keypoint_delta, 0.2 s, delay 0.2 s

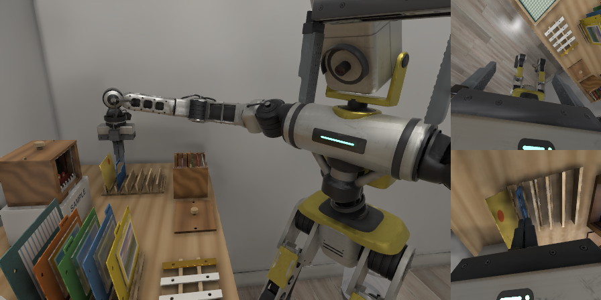R -357 339 831, 0 100 0, 99 0 16, 1. L 138 32 256, 0 100 0, -67 0 74, 110. Base. Camera 448, 1 33 94, 100 -4 0

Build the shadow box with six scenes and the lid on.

R501483499505499501496499500 B500500500
